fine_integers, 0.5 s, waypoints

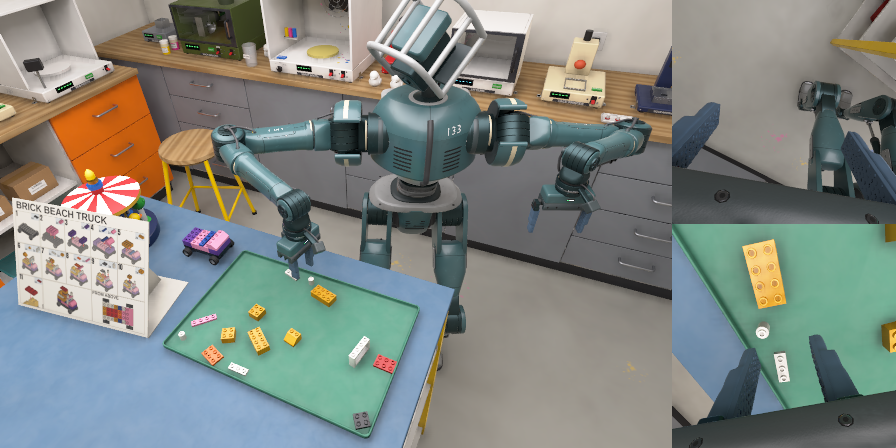R 359 -322 92, 0 -1 -100, 84 -54 0, 45. L 249 328 148, 0 1 -100, 0 -100 -1, 110. Base. Camera 1116 -137 906, -75 -9 -66, -8 100 -5
35949,-32217,9200,27535,14987,-36,4535,24926,32827,14764,-31342,4,-72,11000,0,0,0

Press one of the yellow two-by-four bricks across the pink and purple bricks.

38576,-26704,6028,27783,14502,-50,4535,24921,32826,14751,-31350,5,-68,11000,-3,4,0
